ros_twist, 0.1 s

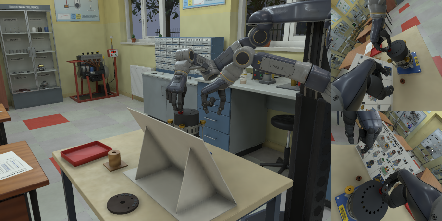R 577 -134 1042, -1 0 -100, 76 65 -1, 15, tips 14 34 123, 24 65 125, 6 61 124, -10 40 63, -21 39 57. L 523 32 1061, 0 0 -100, -58 82 0, 17, tips 15 -24 124, 15 -70 125, 6 -43 74, -10 -41 66, -21 -39 59. Base. Camera 1110 864 1360, -41 -87 -28, -90 43 -3

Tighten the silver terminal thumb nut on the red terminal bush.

right_twist: {linear: {x: -0.004, y: -0.001, z: -0.002}, angular: {x: -0.06, y: 0.05, z: -1.19}}
right_gripper: {position: 0.000}
right_thumb: {thumb_x: 0.006, thumb_y: 0.032, thumb_z: 0.000}
right_index: {index_x: 0.000, index_y: -0.033, index_z: -0.005}
right_middle: {middle_x: 0.005, middle_y: -0.027, middle_z: -0.002}
right_ring: {ring_x: 0.001, ring_y: -0.004, ring_z: -0.009}
right_little: {little_x: -0.006, little_y: 0.003, little_z: -0.016}
left_twist: {linear: {x: 0.000, y: 0.000, z: 0.000}, angular: {x: 0.00, y: 0.00, z: 0.00}}
left_gripper: {position: 0.017}
left_thumb: {thumb_x: 0.000, thumb_y: 0.000, thumb_z: 0.000}
left_index: {index_x: 0.000, index_y: 0.000, index_z: 0.000}
left_middle: {middle_x: 0.000, middle_y: 0.000, middle_z: 0.000}
left_ring: {ring_x: 0.000, ring_y: 0.000, ring_z: 0.000}
left_little: {little_x: 0.000, little_y: 0.000, little_z: 0.000}
cmd_vel: {linear: {x: 0.000, y: 0.000}, angular: {z: 0.00}}
